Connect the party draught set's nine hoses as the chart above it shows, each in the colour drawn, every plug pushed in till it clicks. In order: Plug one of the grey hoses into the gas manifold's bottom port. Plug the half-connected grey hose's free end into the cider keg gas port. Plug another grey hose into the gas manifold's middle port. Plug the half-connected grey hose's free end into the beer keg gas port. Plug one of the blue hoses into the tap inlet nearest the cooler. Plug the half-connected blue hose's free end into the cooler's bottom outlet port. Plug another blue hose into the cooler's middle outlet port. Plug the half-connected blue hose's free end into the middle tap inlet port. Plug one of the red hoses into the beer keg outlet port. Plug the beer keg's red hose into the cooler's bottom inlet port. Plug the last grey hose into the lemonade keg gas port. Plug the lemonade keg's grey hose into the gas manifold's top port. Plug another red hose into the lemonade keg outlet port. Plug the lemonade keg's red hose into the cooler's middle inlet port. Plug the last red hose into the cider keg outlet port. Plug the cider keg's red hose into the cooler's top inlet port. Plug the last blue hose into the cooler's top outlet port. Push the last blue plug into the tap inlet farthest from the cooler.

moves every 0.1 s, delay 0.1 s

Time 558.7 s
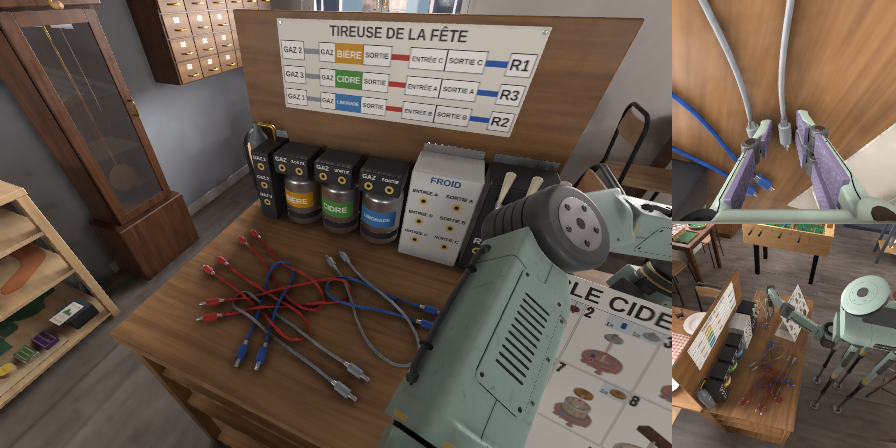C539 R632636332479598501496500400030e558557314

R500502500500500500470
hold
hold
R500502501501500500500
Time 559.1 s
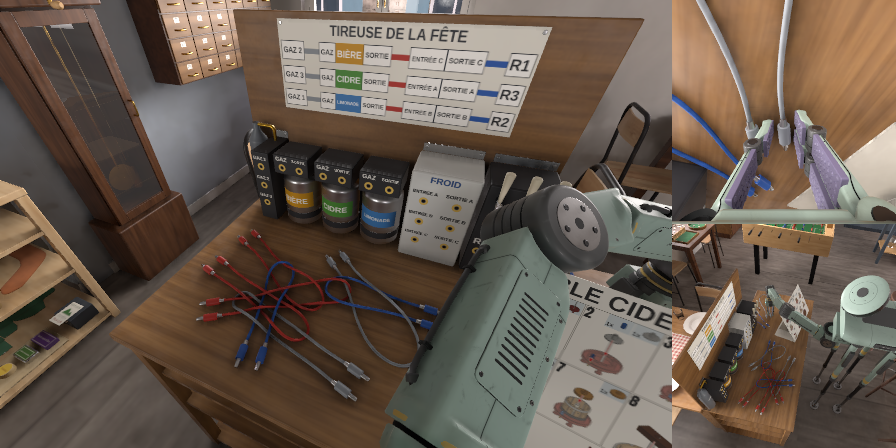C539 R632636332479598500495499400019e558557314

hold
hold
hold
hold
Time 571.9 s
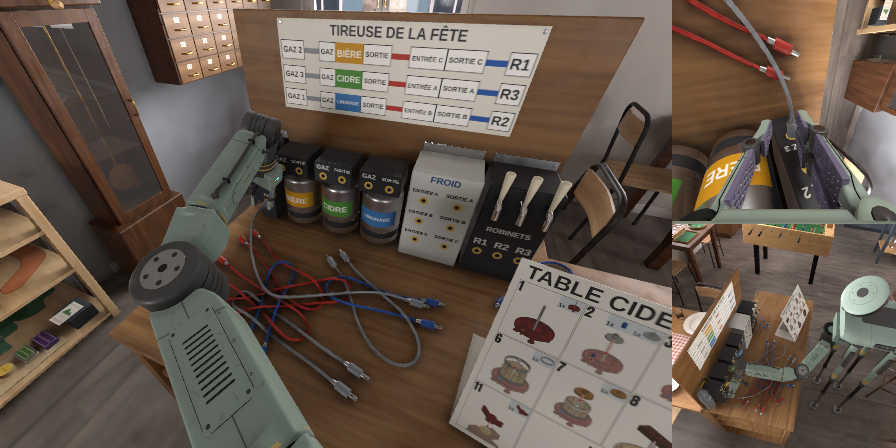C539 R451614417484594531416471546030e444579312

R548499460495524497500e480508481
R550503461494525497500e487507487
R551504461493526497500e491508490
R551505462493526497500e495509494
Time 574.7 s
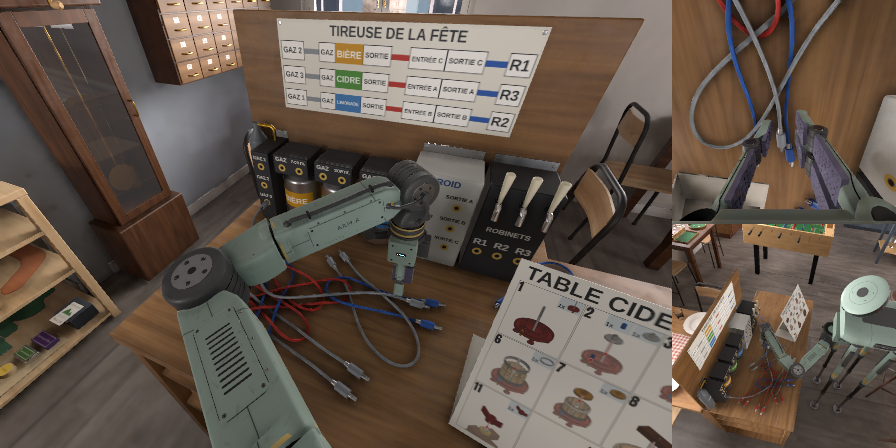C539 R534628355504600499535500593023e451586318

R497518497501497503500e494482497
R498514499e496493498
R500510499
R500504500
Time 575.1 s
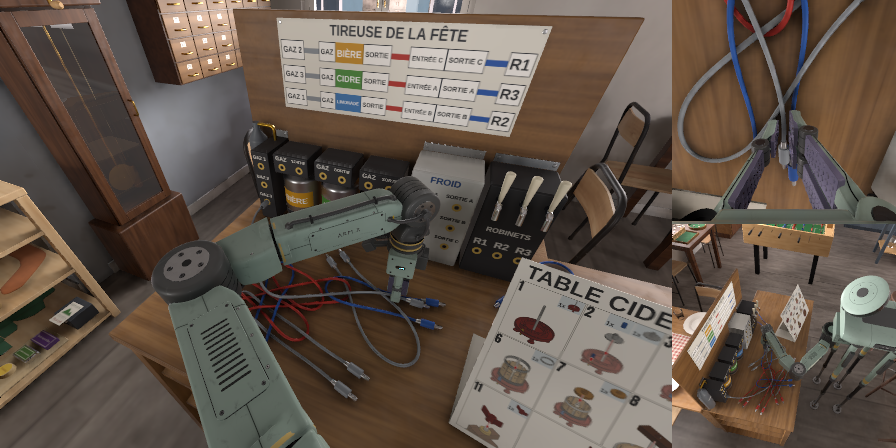C539 R533633354501600500533500594013e450582318

hold
hold
R500500500500500500487
hold
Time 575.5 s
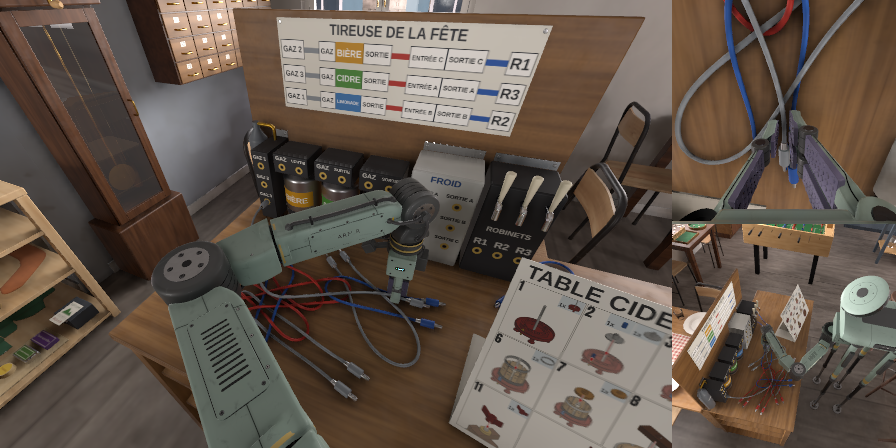C539 R533634354501600500533500594011e450582318

hold
hold
hold
hold
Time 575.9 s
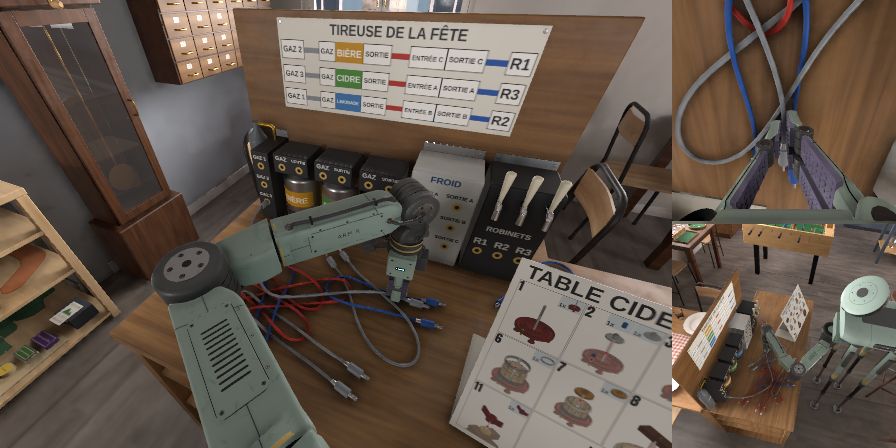C539 R533634354501600500533500594006e450582318

hold
hold
R500494501
R500488503500499499500
R500485509500496499500
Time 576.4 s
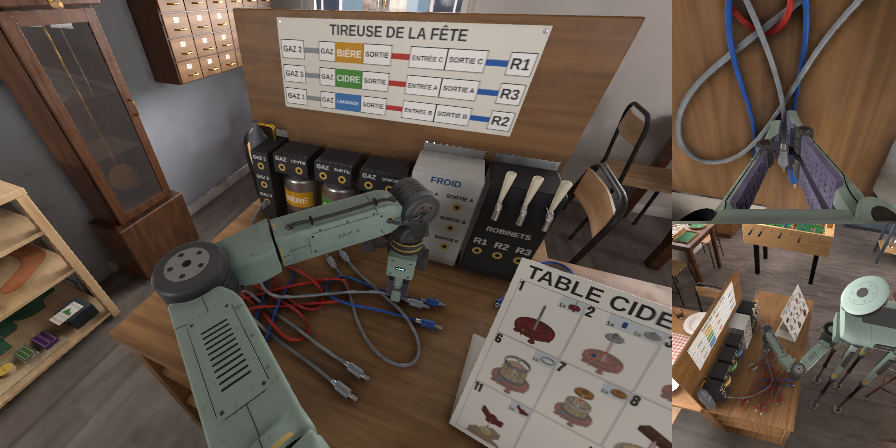C539 R533633354501600500533500594005e450582318

R501486516499493499500
R501491524499491499500
R501499527500490498500
R501508525500490498500
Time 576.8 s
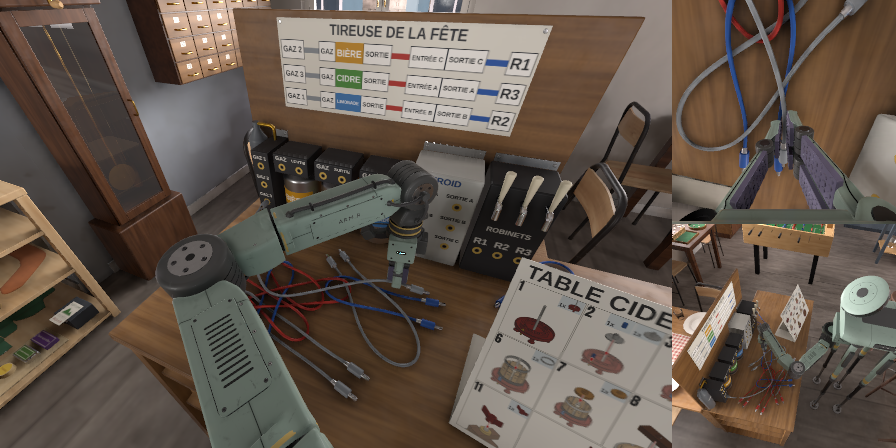C539 R533628362503600499523501597005e453580320

R501514519500492499500e505505504
R500516511501495500500e501504501
R500515505
R500509501
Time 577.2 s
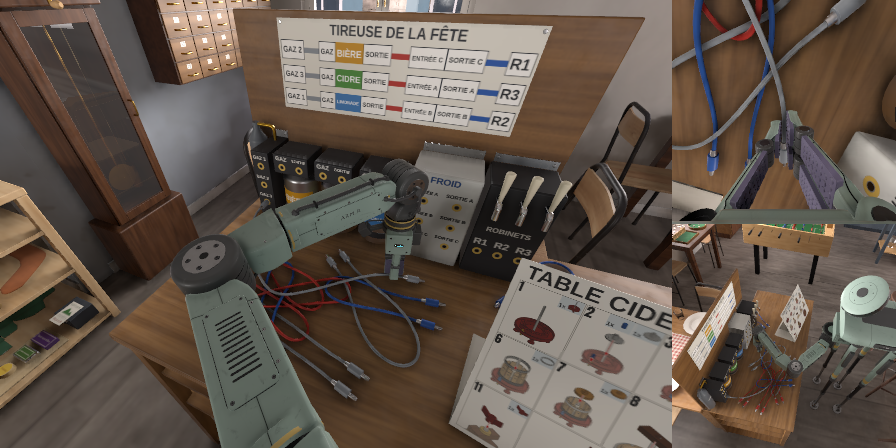C539 R534633369505600499513500599005e455582321

hold
hold
hold
R500500500500500499524
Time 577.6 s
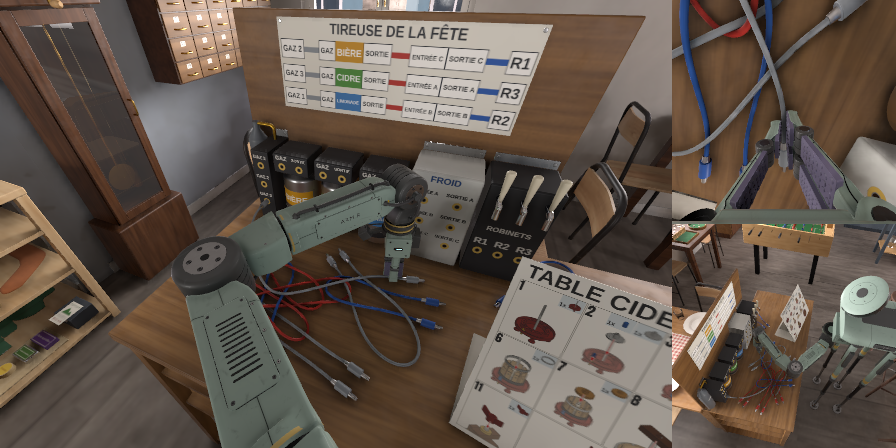C539 R534634369505600500513500599005e455583321

hold
hold
hold
hold
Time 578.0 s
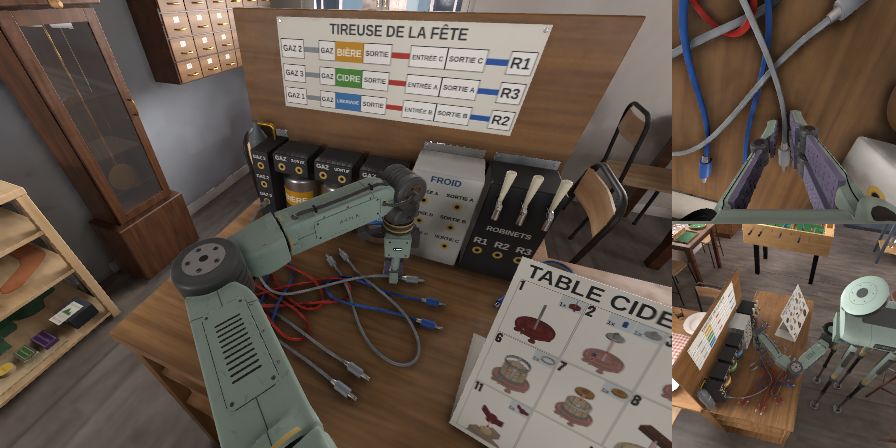C539 R534634369506600500513500599023e454583321

hold
hold
hold
R508500500499500496500
R516501499499500492500
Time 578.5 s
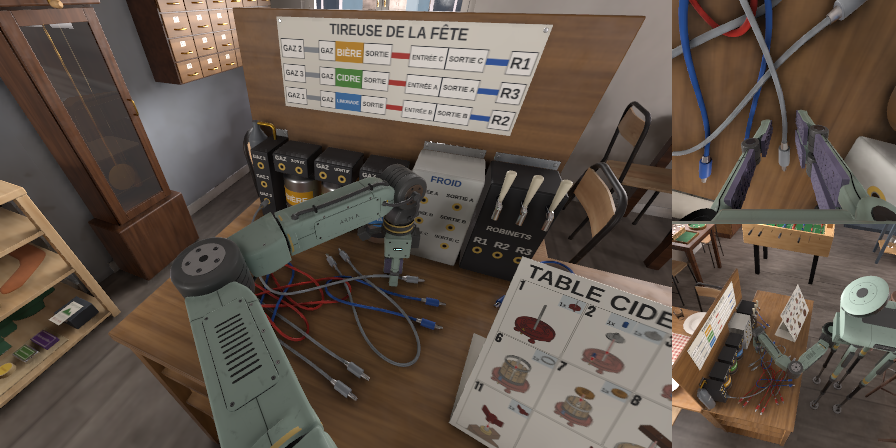C539 R535634369507600499513500599030e455584321

R521502497498500489500
R520503497499501490500
R512502498499501493500
hold
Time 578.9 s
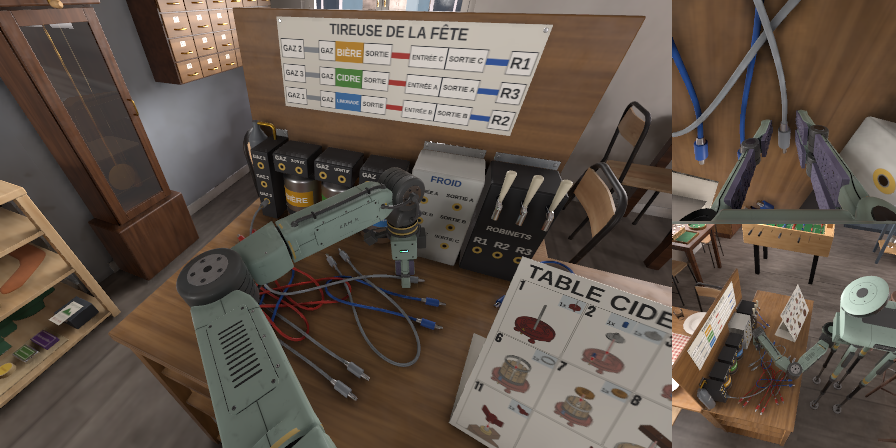C539 R542635368520598497514500599030e455589321

hold
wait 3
R500500500500500500470
hold
hold
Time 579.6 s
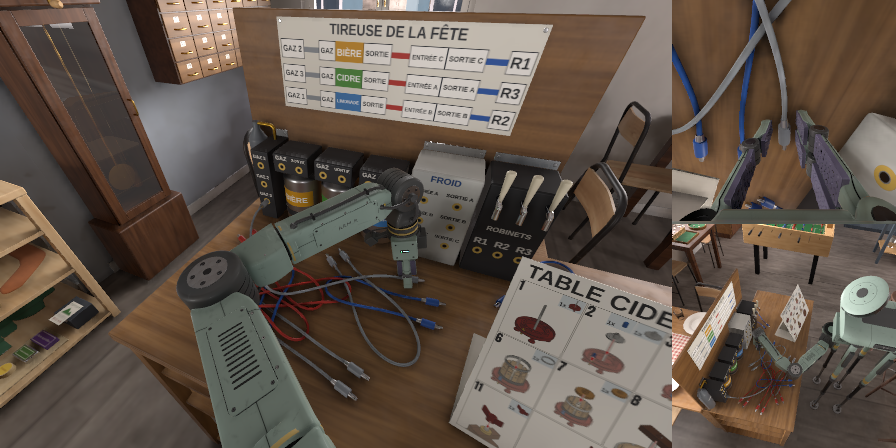C539 R542635368521598497514500599026e455589320

hold
hold
hold
hold
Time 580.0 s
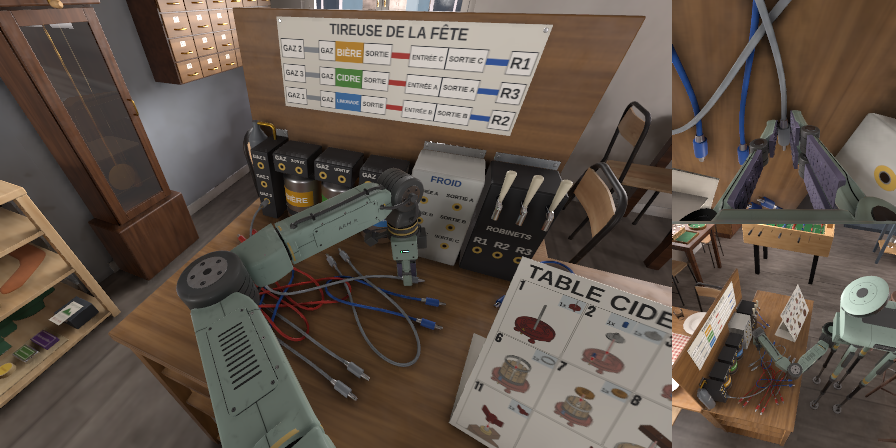C539 R542635368521598497514500599015e455590320

hold
hold
hold
R500486501500499500500e499490500
R496471502500497500500e498481500
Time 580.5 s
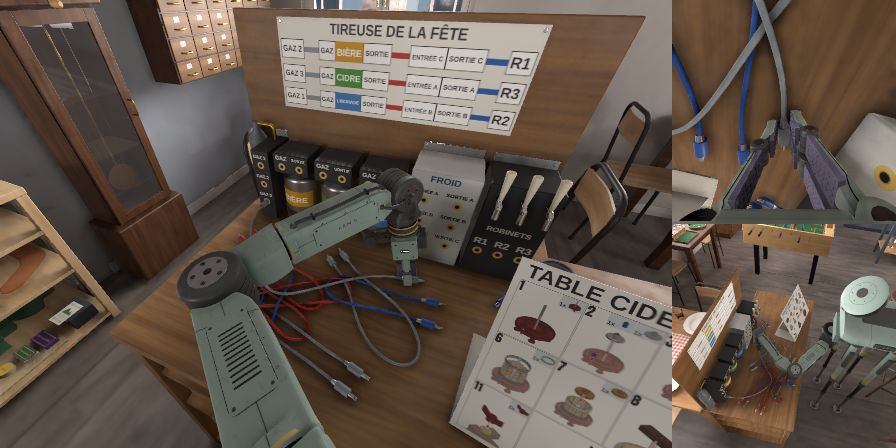C539 R542634368521598497514500599015e455589320

R482459508500489500500
R466457515500479499500
R453460521500472499500
R448464523500468499500e477480481
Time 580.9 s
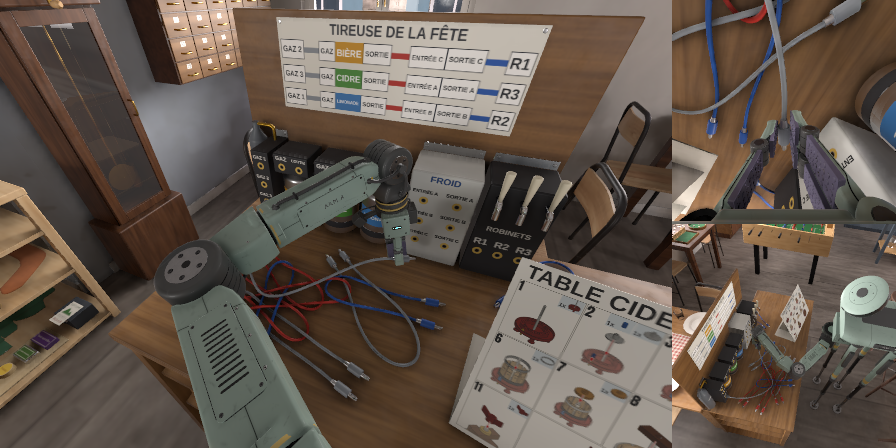C539 R530617373522598503488499599015e449581316

R446466525500466499500e479478481
R447467524500467499500e484479484
R447467525500466500500e487479484
R448467525501467500500e491477487
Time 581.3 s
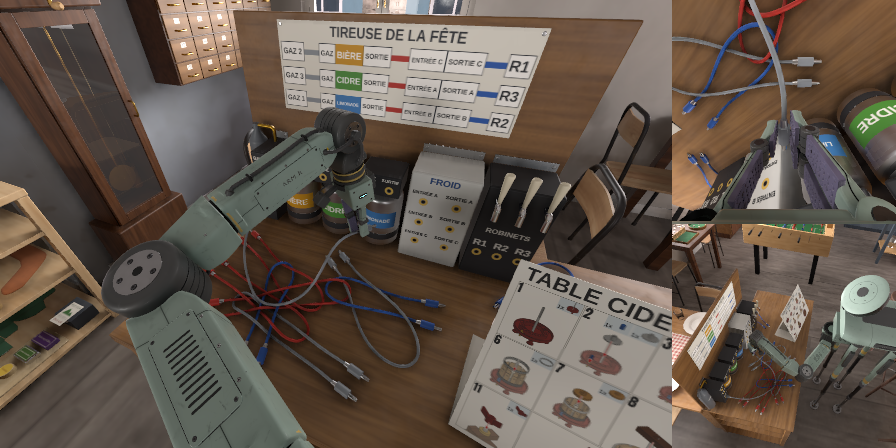C539 R508604383520597513443501583015e441572309

R448466526501466500500e495476490
R450468526501468500500e499478494
R461476528501472500500e506483502
R472484531501478500500e512485508
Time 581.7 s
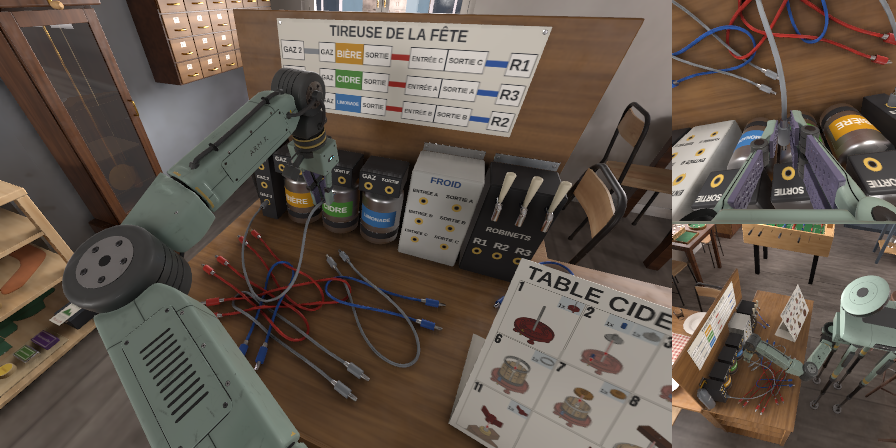C539 R488590394513597521413501549015e441564307

R488495527501487501500
R500503520
R505505512
hold
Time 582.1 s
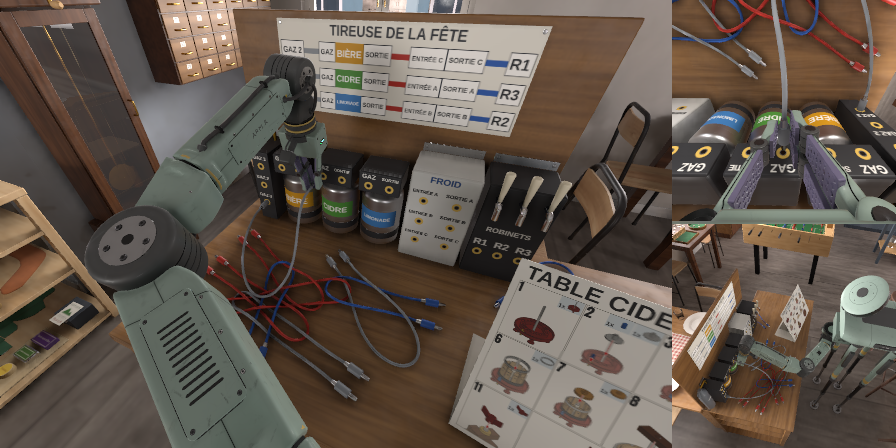C539 R486590403510597523408500538015e446561311

hold
hold
hold
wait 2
R501500501
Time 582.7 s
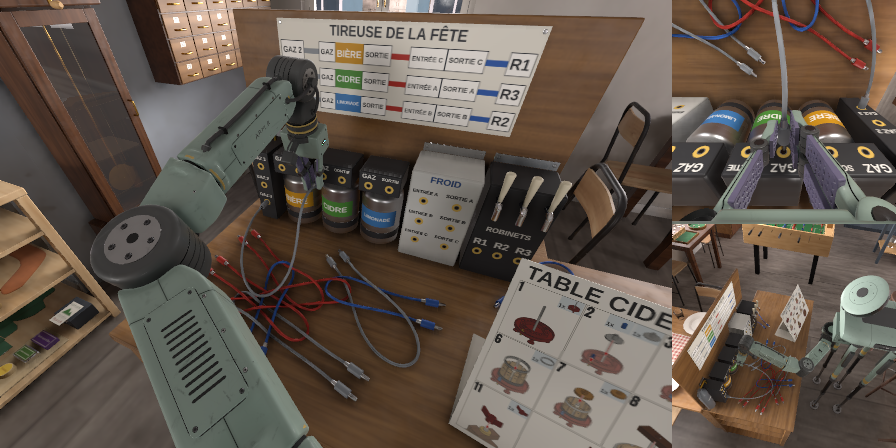C539 R486590403509597523408500539015e446562311

R502499503500499500500
R503499505
R503500506
R503500506
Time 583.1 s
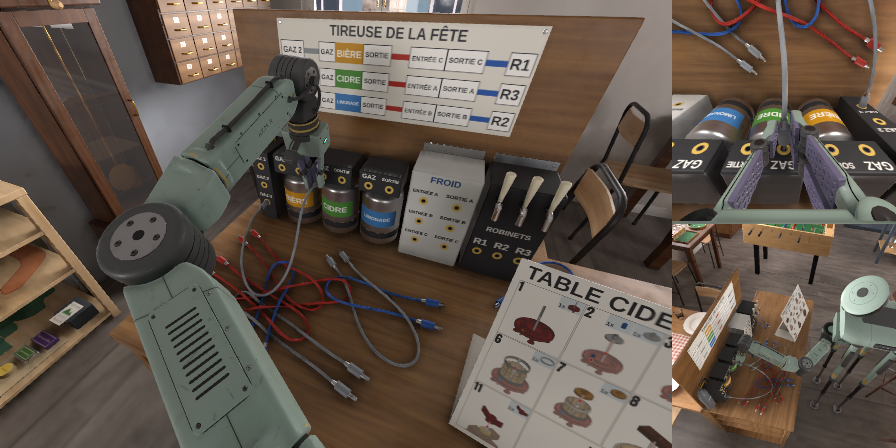C539 R487590405509597523407500538015e448561313

R503500506
R502500505
hold
hold
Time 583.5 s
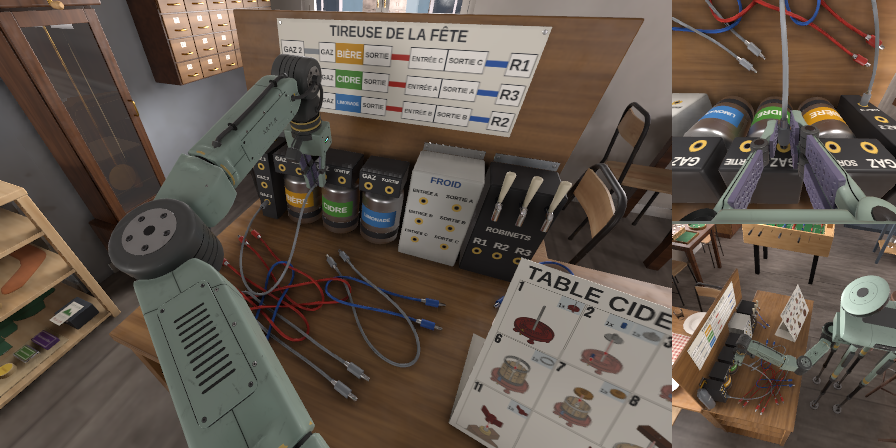C539 R487590406509597523408500538015e449561314

hold
R502500505
R504500509
R505500512
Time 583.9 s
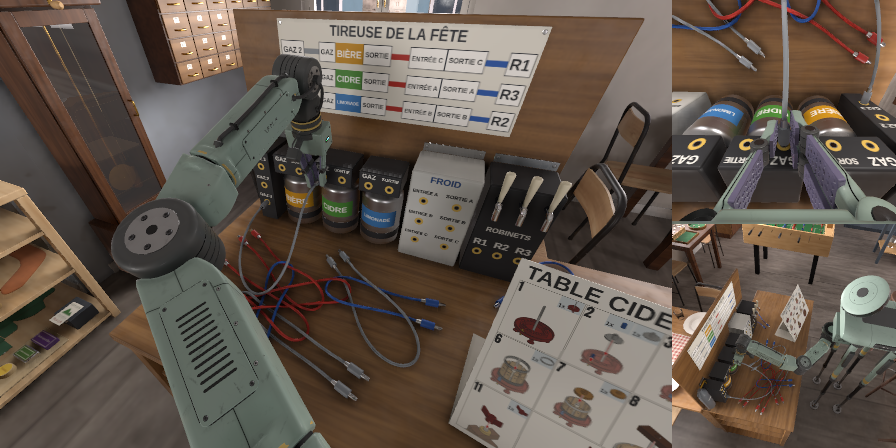C539 R488590407509597522408500538015e450561314

R506500514
R506500513
R504500508
R502500504
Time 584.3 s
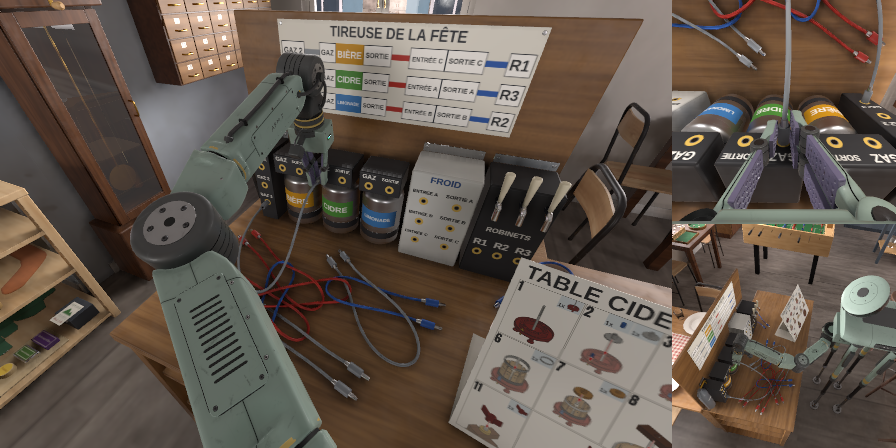C539 R488590409508598520407500538015e453561317

R500500499
R500500498
hold
hold
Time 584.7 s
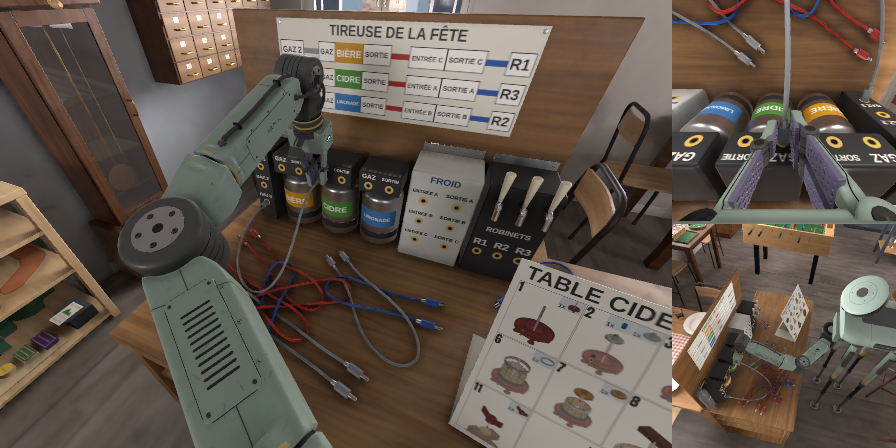C539 R488590408509597523407499538015e451562315

R501499499499500500515
hold
hold
hold
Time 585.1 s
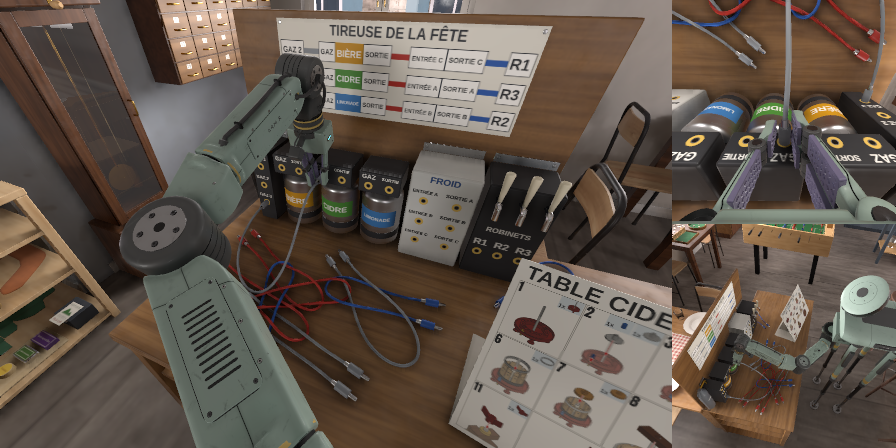C539 R488590408509597523407500537025e451562315

hold
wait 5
R499500501
hold
hold
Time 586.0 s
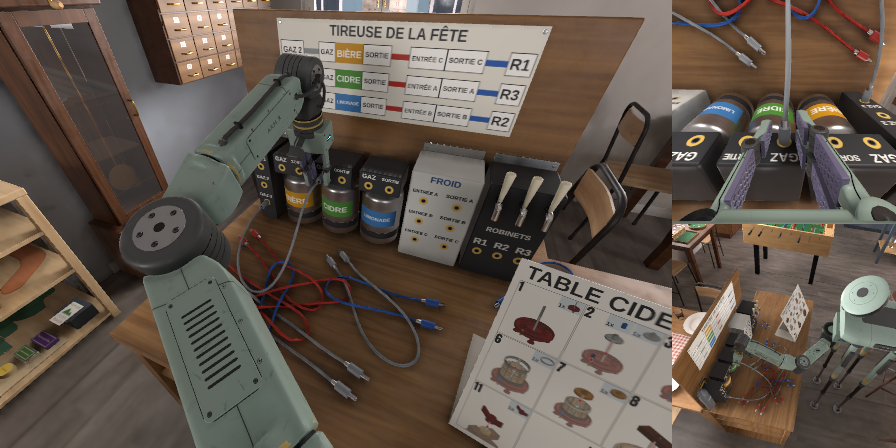C539 R488590408509597523407500538030e451562316

hold
R498489494e497492495
R498479487e494487491
R505477476500494500500e489487486
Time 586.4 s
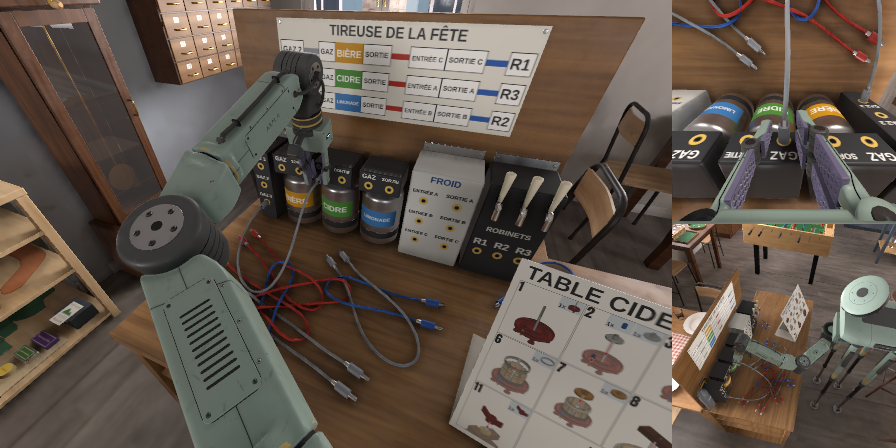C539 R487586406509597523407500537030e450559314

R516488469499487500500e487492485
R524510468499479500500e487498488
R526532473498473500500e490506493
R524548477498470500500e493512498
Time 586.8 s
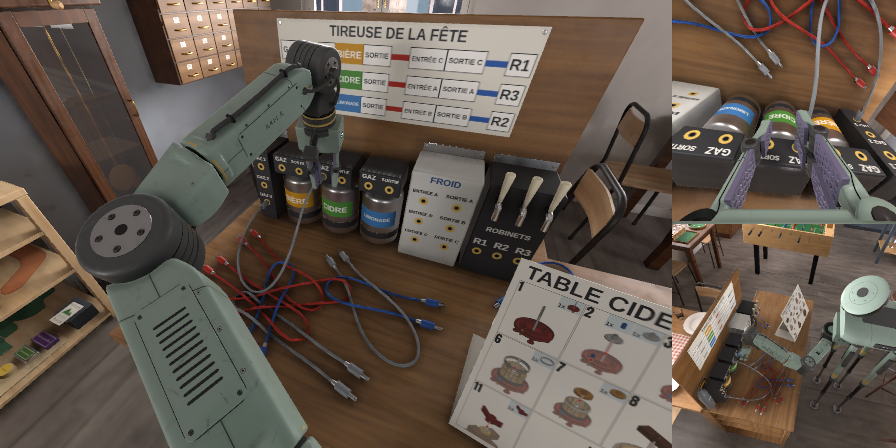C539 R495588394502597524401500512030e445558309

R522554481498469500500e497515502
R520555483498469499500e500516505
R517555486498471499500e503518508
R514551489498475499500e503519508
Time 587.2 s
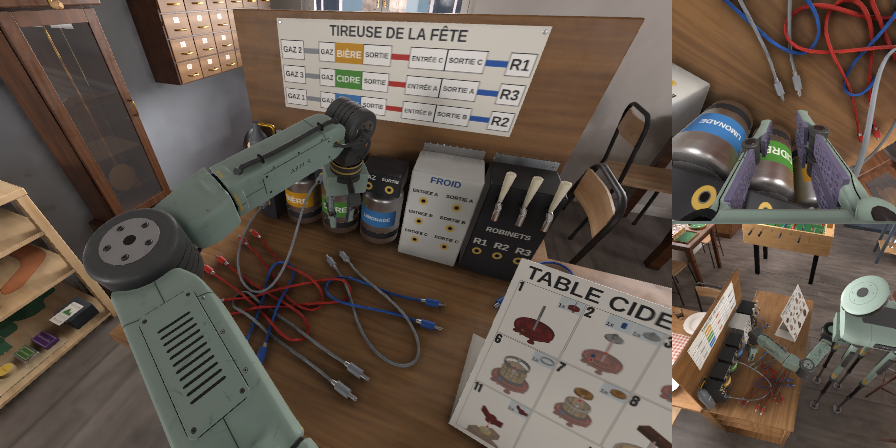C539 R503607388494597522404500474030e444562310

R510545492499481499500e503518507
R505531496500489499500e502512504
R502521498
R500510499
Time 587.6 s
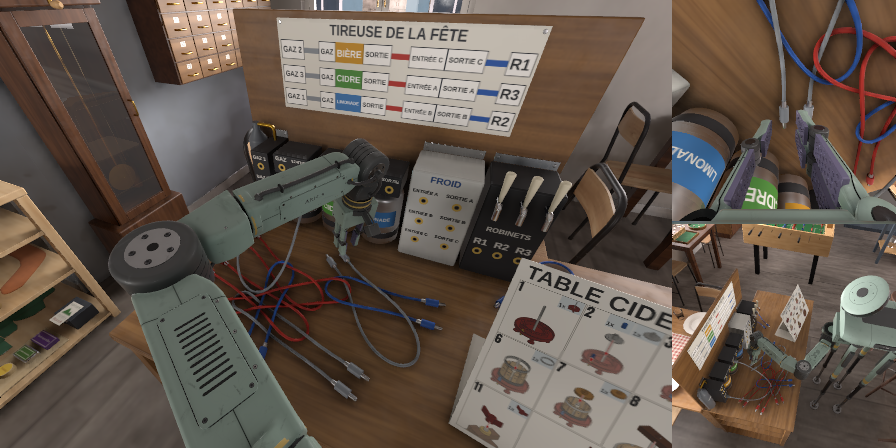C539 R506625385490598519412500452030e445569313

R500503500
hold
hold
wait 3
R500508501500499501500
